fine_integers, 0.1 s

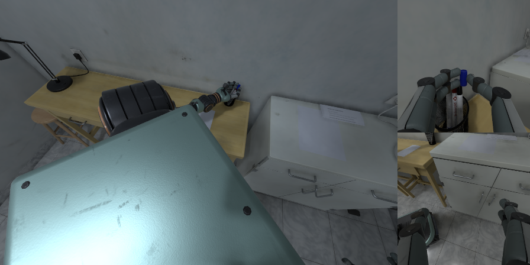R 497 -327 147, 37 70 -61, 90 -44 4, 126, tips 0 -75 146, 12 74 147, -12 74 147. L 595 500 163, 99 10 -6, 9 -99 -14, 9, tips 0 13 145, 12 -13 147, -12 -13 147. Camera 85 58 741, 25 44 -86, 87 -50 0
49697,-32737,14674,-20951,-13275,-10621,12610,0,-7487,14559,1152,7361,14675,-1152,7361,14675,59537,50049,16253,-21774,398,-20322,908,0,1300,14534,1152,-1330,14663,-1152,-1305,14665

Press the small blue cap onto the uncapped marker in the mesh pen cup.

49703,-32755,14658,-20949,-13278,-10631,12610,0,-7487,14560,1151,7360,14675,-1152,7360,14675,60281,51129,16317,-20825,-1852,-20925,0,0,451,14167,1151,-719,14442,-1151,-578,14393
